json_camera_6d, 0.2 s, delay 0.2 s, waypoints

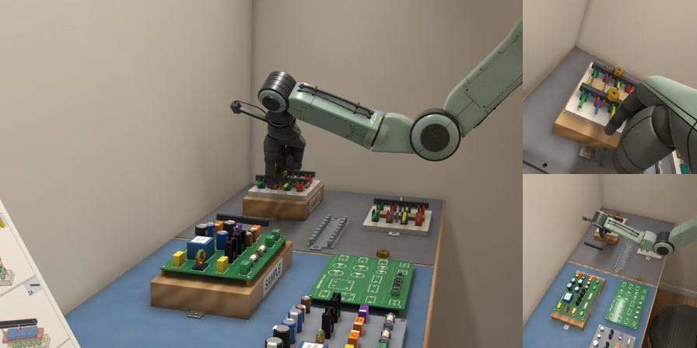R 31 12 1679, -16 95 28, 40 -20 89, 10, tips 19 35 148, 21 77 150, 8 52 90, -13 48 80. Base. Camera 1320, 2 -98 -21
{"arm": {"position": [0.031, 0.012, 1.679], "rotation": [-0.903, -0.250, 0.350, 0.401, -0.197, 0.895], "gripper": 0.010, "thumb": [0.019, 0.035, 0.148], "index": [0.021, 0.077, 0.150], "middle": [0.008, 0.052, 0.090], "ring": [-0.013, 0.048, 0.080]}, "base": [0.000, 0.000, 0.000]}

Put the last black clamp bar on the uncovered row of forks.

{"arm": {"position": [0.006, 0.014, 1.676], "rotation": [-0.924, -0.199, 0.326, 0.365, -0.208, 0.908], "gripper": 0.011, "thumb": [0.019, 0.035, 0.148], "index": [0.020, 0.077, 0.150], "middle": [0.008, 0.052, 0.089], "ring": [-0.013, 0.048, 0.080]}, "base": [0.000, 0.000, 0.000]}
